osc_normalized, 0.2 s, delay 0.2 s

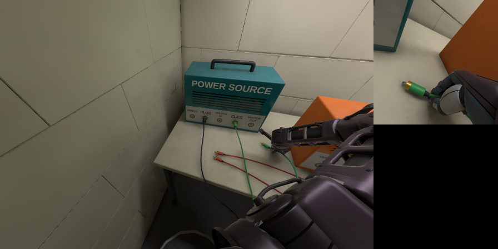R 253 -614 814, 7 -1 -100, -6 -100 0, 0, tips 14 41 101, 19 46 106, 5 38 102, -9 36 47, -18 36 42. Base. Head -28 43. Camera 123 -42 1360, 65 -34 -68, -46 -89 0

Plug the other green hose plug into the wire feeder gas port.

[0.000, 0.000, 0.000, 0.000, 0.000, 0.000, 0.50, -0.005, -0.109, 0.025, 0.013, 0.088, 0.008, 0.007, 0.076, 0.012, 0.000, -0.013, 0.042, 0.000, -0.003, 0.030, 0.000, 0.000, 0.000, 0.000, 0.000]
